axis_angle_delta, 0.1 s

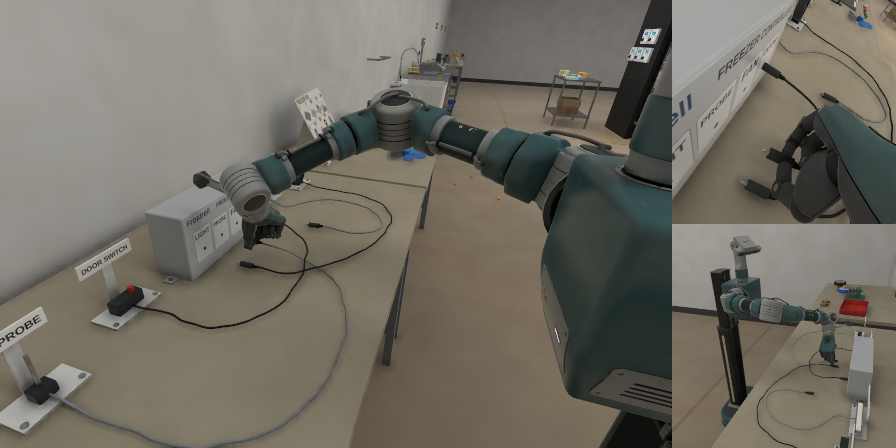R 638 -217 44, 20 0 -98, 0 -100 0, 0, tips 17 37 105, 18 57 107, 7 44 63, -10 42 57, -22 41 51. Base. Camera 258 410 478, 26 -85 -46, -95 -31 3

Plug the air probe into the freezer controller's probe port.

position: 0.1 0.0 0.0; rotation: -0.11 -0.42 0.90 0.1; gripper: 0.0; thumb: 0.5 2.7 -2.0; index: 0.7 -2.7 -2.2; middle: 0.0 0.0 0.0; ring: -0.1 0.0 0.0; little: 0.0 0.0 0.1
base: 0.0 0.0 0.0
